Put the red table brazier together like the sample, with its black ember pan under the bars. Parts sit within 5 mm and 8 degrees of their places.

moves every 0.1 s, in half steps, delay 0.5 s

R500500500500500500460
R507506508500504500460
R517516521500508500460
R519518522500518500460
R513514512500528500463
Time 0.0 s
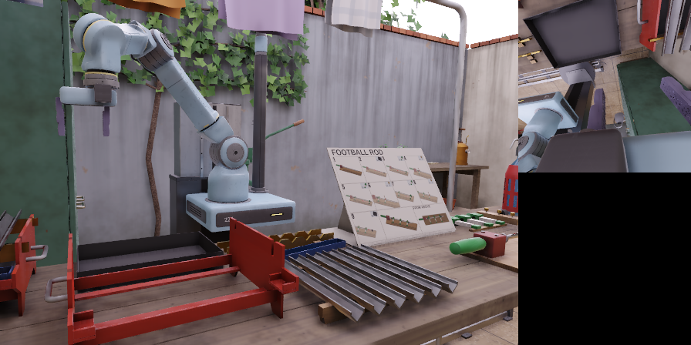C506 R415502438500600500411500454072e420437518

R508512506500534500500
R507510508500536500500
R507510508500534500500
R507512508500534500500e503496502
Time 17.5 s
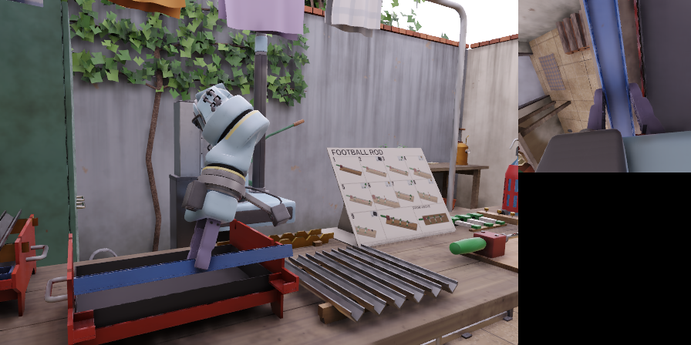C506 R482545358480588458455530584031e475487459

R500504500
hold
hold
R500502500500500500510
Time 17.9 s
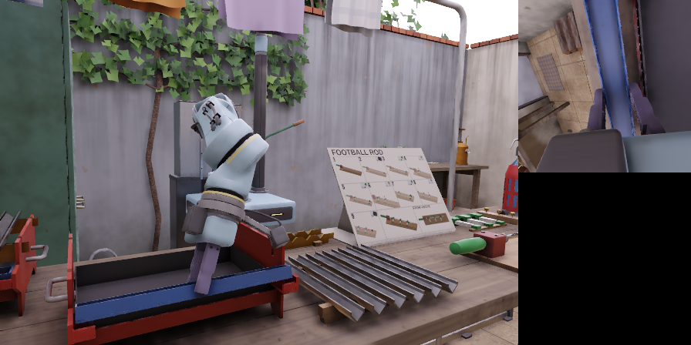C506 R481553358480588458455530584031e475490458

R500502500500500500507
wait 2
R502488504
R507468508
R509442512500500500477
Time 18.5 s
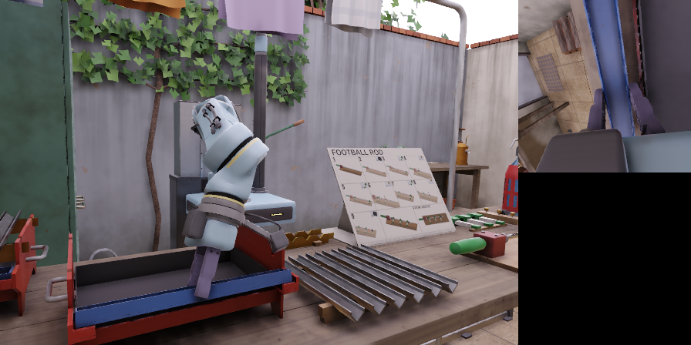C506 R482554358480588458455530584032e475491458

R509420514
R513414530e488426526
R519422555
R525446577503500502500
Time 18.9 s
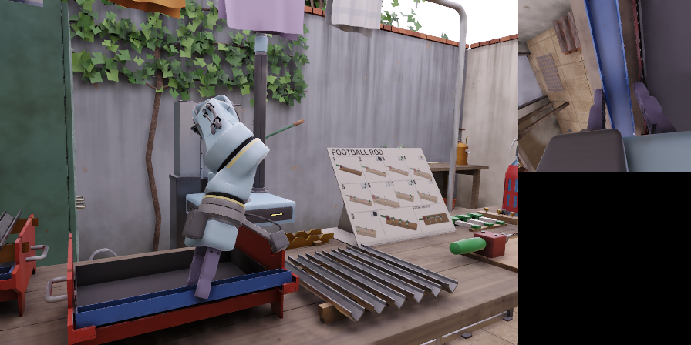C506 R482553358480588458455530584038e475490458

R532472590509500504500
R534496597512500504500
R536512601511500506500
R536520601509502504500
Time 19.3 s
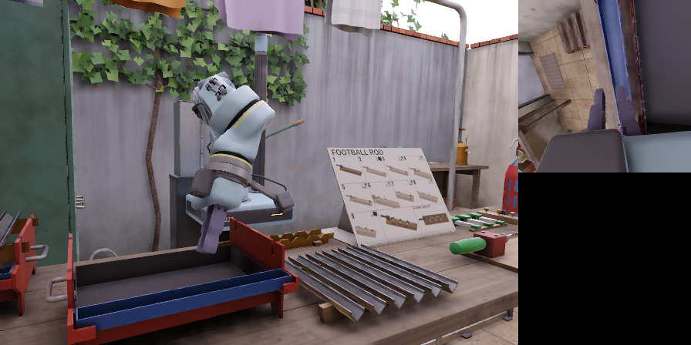C506 R484538362480588458455530584015e474478462

R536524595509502504500e512458534
R533524595508500503500
R536526598508500503500
R536524598509500504500
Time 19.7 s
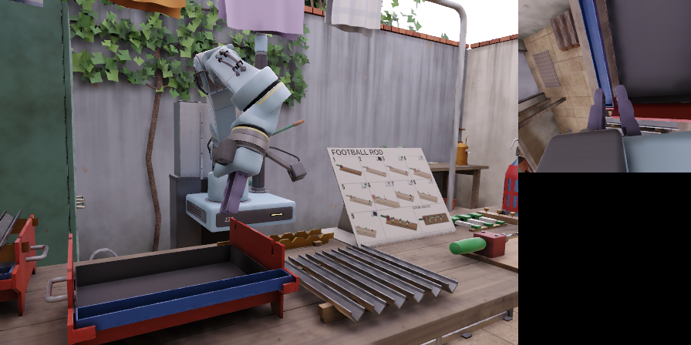C506 R490530381478590462454525585015e473457472

R534524597509500504500
R533524595508500503500
R536524595508502503500
R536524598508502503500e523484520
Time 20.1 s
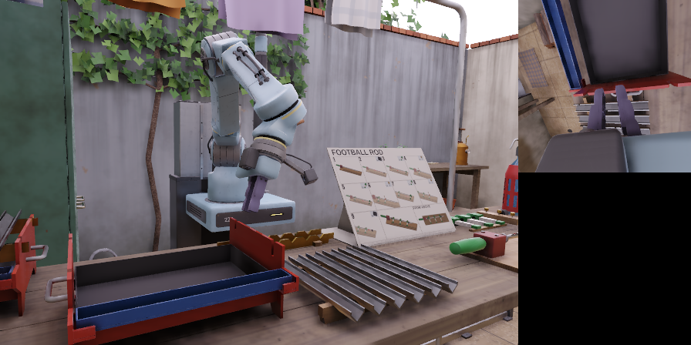C506 R498535403475591467454519587015e477446481

R534524597508500503500
R534526597509500504500
R536530595512500507500
R534538594511500506500
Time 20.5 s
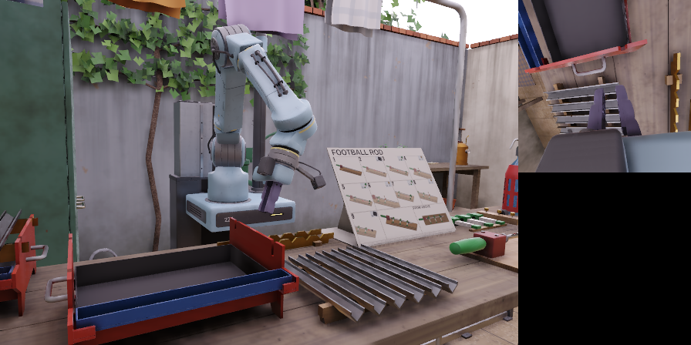C506 R506540424472592472453512588015e483440488

R530546586508500503500
R527558573e538524486
R518568552
R510558530
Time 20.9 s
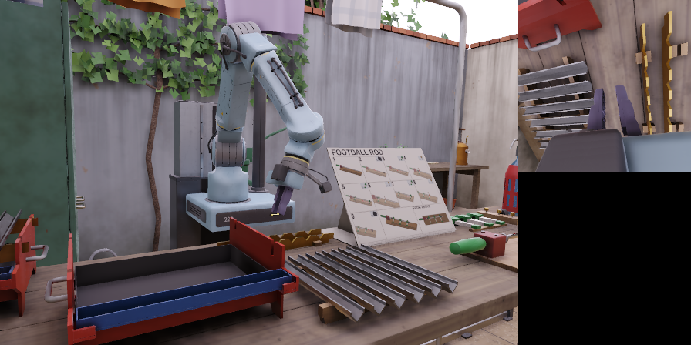C506 R514545446469592478454506588015e489436492

R504526511
hold
hold
hold
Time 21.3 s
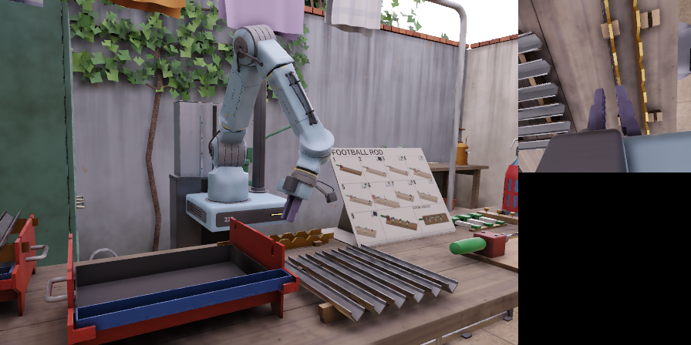C506 R521555464466593483453500588015e498439492

R500500500
R500502500
R497514498
R492526494500502500500
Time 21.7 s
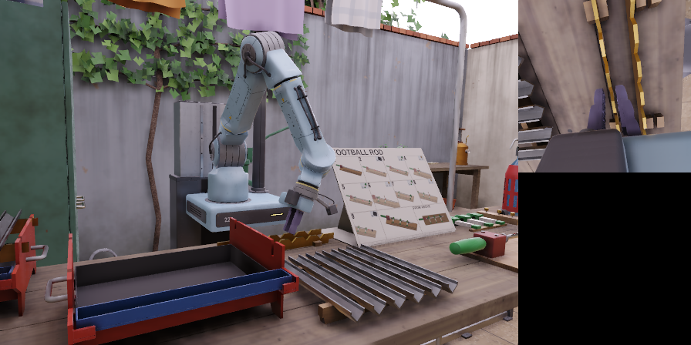C506 R522563468466593483453499588015e502444489

R489530494
R490526497
R492520501
R492514504
R495508504
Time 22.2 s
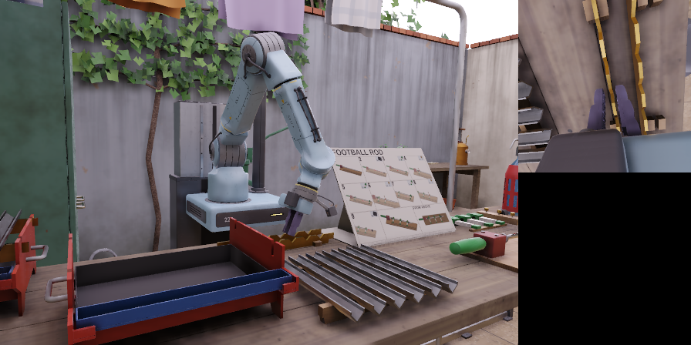C506 R521565468467593483454499589015e502444488

R499502502
hold
hold
R500500500500500500485
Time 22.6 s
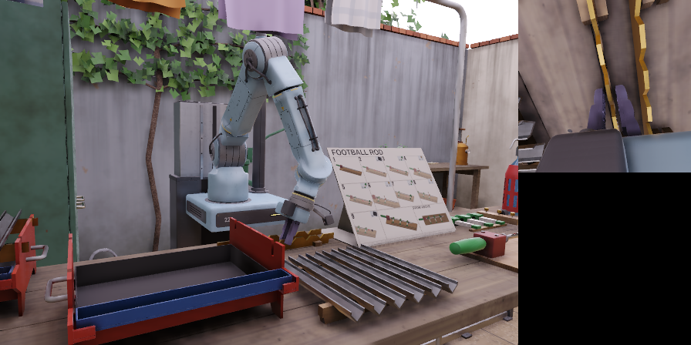C506 R519570468466593483454499589015e504448485

hold
hold
hold
hold
hold
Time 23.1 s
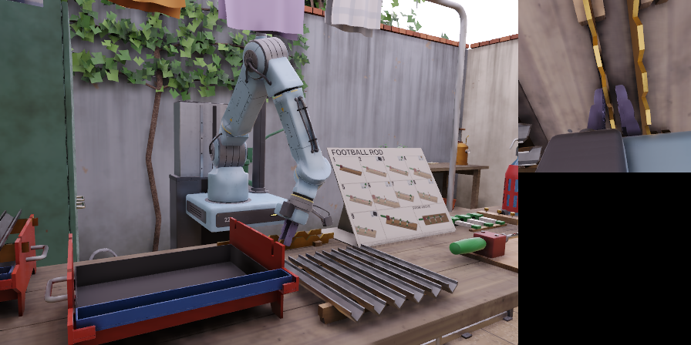C506 R519571468466593483454499589015e504448485

R500490500
R501472498
R500446497
R499424494e461450535
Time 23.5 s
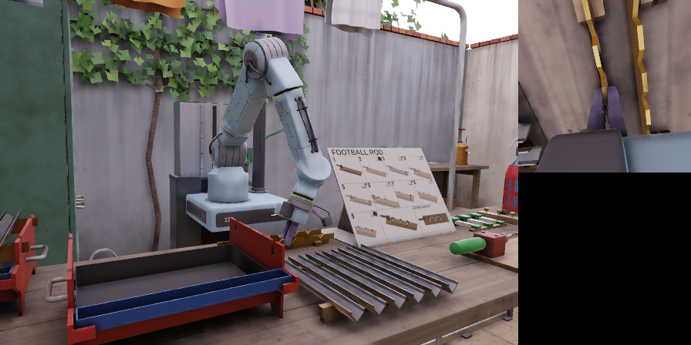C506 R519571468466593483454499589005e504449485

R494408488
R488402476
R482406458
R472420438
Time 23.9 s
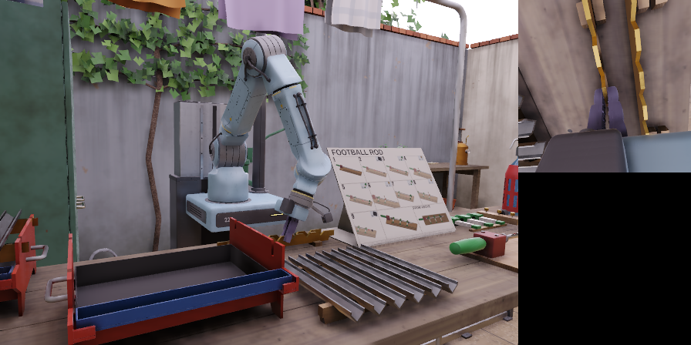C506 R519567468466593483454499589005e503447486

R465438423
R461458413e465504486
R456474403e467518470
R454488402
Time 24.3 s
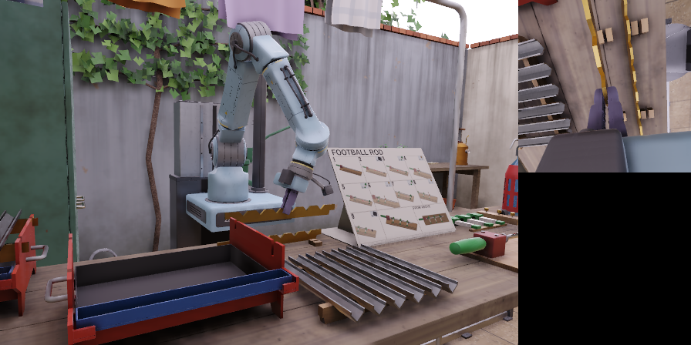C506 R517547464467593483454499589005e494435496

R455494400
R456496399
R456498403
R454498402
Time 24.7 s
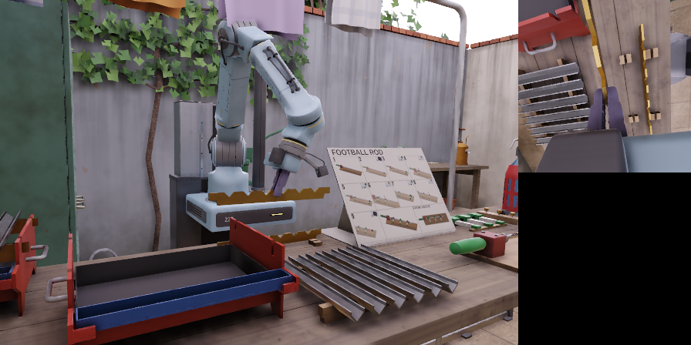C506 R509535446467593484454499589005e485431498

R455498400500498500500e479548451
R455498400e480554450
R455498400e486558452
R455498400497500500500e492564451
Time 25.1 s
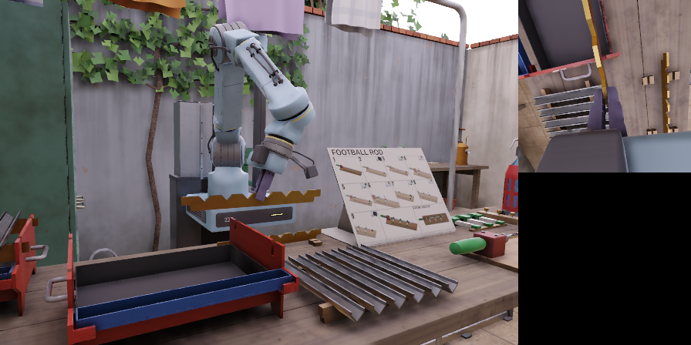C506 R499534424466593484454499589005e480438490

R457500404
R460502414
R467504422
R472514431
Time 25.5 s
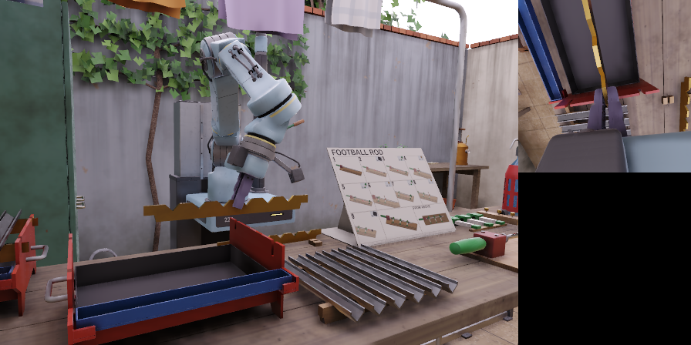C506 R489533402467593484454499589005e476448479

R474524438
R482520458
R492506481
hold
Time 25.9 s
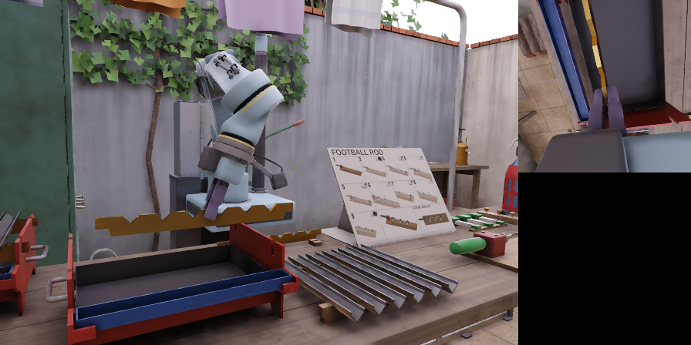C506 R479534382467593484454499589005e475464468

hold
R502500501500498500500
R502512501
R502524501501500498500
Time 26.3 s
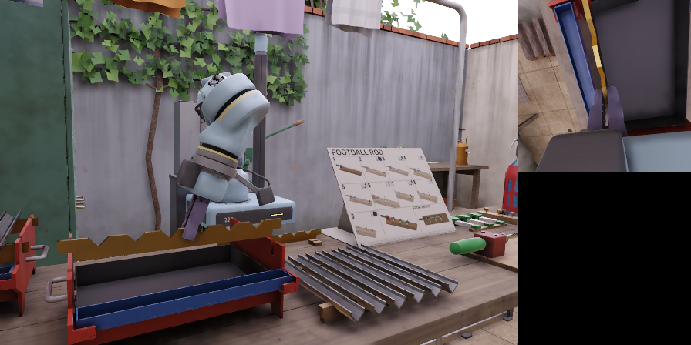C506 R474538371467593483454499589005e478482460

R502530501501500498500
R500528503
R500526503
R500526500
